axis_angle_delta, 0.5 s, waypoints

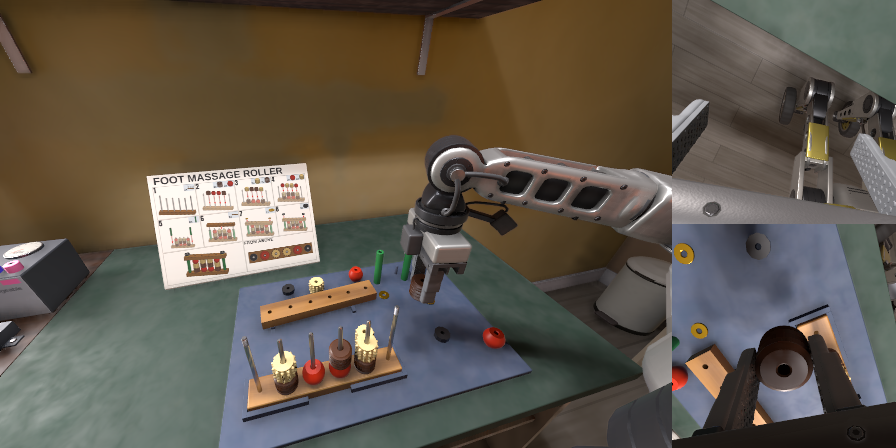R 316 -317 917, 0 0 -100, -91 43 0, 38. L 289 280 1016, 0 0 -100, 0 -100 0, 110. Base. Camera 119 -43 1217, 76 -41 -51, -48 -88 0

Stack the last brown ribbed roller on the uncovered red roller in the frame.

right position: 1.5 11.3 2.8; rotation: 0.96 0.26 0.09 0.2; gripper: 3.0
left position: 0.0 0.0 0.0
base: 0.0 0.0 0.0
